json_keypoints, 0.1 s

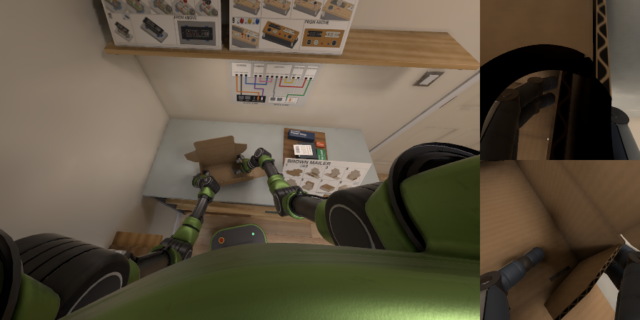R 557 -61 26, 54 55 -63, 84 -43 34, 54, tips 0 -28 143, 12 44 146, -12 43 147. L 524 150 26, 69 -2 -73, -5 100 -8, 5, tips 0 12 145, 12 -10 145, -12 -12 144. Base. Camera 87 -11 966, 46 -8 -88, -18 -98 0
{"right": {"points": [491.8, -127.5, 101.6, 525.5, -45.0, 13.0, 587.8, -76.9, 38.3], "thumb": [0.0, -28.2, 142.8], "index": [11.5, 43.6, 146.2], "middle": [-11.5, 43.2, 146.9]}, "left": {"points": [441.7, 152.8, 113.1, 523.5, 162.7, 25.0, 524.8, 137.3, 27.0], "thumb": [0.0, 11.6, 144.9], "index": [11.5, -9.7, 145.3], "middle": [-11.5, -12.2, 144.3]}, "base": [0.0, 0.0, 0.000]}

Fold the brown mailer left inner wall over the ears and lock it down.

{"right": {"points": [488.8, -124.5, 91.8, 521.7, -42.9, 1.3, 587.1, -76.4, 28.9], "thumb": [0.0, -37.1, 145.3], "index": [11.5, 37.5, 146.1], "middle": [-11.5, 37.7, 146.7]}, "left": {"points": [438.2, 149.4, 103.0, 519.5, 161.4, 15.0, 520.0, 140.9, 14.9], "thumb": [0.0, -8.9, 134.4], "index": [11.5, 3.3, 139.3], "middle": [-11.5, -3.2, 140.8]}, "base": [0.1, 0.0, 0.000]}
